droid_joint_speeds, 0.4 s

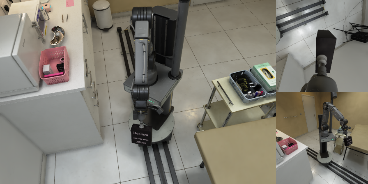R joints -24 4 6 124 -1 28 83, 439 219 1056, 36 21 -91, 72 57 41, 0. Torso joints 503. Base. Camera 831 522 1999, -48 -37 -80, -56 83 -5

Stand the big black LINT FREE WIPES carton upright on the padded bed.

[-0.41, 0.23, 0.21, 0.03, -0.20, -0.25, 0.50, 1.00, 0.000, 0.000, 0.000, 0.000]
